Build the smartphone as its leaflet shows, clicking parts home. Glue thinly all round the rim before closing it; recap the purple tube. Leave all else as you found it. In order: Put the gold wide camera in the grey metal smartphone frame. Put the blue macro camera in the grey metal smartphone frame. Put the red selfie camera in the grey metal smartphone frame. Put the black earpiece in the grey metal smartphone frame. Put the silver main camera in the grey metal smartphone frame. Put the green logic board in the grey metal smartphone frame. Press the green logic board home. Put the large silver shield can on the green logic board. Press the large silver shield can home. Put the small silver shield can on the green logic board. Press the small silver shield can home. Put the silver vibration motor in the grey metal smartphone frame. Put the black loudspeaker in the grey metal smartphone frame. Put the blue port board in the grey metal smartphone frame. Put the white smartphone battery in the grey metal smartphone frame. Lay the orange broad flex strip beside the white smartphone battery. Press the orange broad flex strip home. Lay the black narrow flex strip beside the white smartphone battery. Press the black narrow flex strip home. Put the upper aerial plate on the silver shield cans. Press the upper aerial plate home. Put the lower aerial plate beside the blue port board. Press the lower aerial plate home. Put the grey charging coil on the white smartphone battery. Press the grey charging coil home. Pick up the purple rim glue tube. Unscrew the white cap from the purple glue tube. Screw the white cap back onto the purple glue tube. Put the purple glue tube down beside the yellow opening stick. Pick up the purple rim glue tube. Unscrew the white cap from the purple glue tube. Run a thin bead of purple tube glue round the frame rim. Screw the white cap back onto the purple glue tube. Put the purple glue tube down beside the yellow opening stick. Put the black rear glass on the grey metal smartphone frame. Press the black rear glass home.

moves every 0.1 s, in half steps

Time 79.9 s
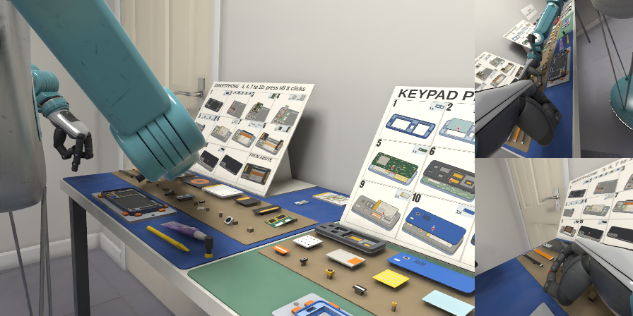C512 R444561476430560539542490590000t518535607i519553608m506544568e476519366 L402555473500600500403500526000t521456580i517452624m506456575e318471493

R501506494497526526500
R501506494497522524500t500503498
R501510494498516518500
R500516496499510510500
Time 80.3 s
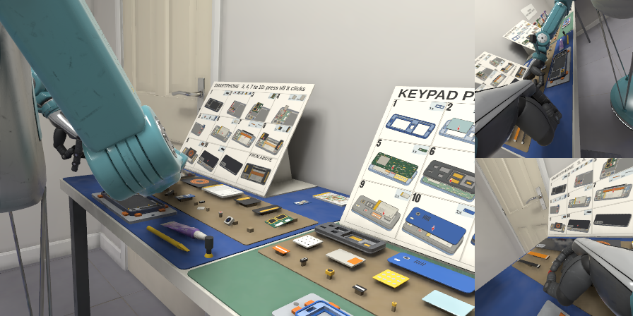C512 R444563475428550548555499583000t518535607i519553608m506544568e470525361 L402555473500600500403500526000t521456580i517452624m506456575e318471493

R500518498
R500516500500502502500
hold
R500510498
hold
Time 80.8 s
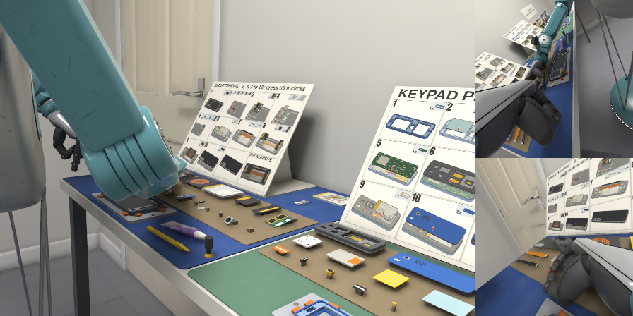C512 R444564475429549550557499582000t518535607i519553608m506544567e469525361 L402555473500600500403500526000t521456580i517452624m506456575e318471493

hold
hold
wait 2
R502498500
R507486505
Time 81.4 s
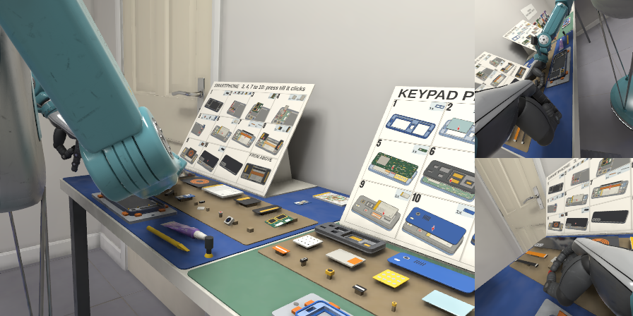C512 R445564475429550549557499582000t518535607i519553608m506544568e469525361 L402556473500600500403500526000t521456580i517452624m506456575e318471493

R516484518
R523492528
R519508524
R514520515
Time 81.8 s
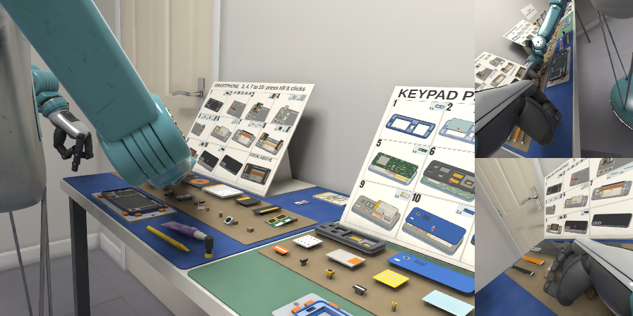C512 R448564480428549549556500583000t518535607i519553608m506544568e472522366 L402555473500600500403500526000t521456580i517452624m506456575e318471493

R509520505e512488517
R504514502e507494509
R502508500
hold
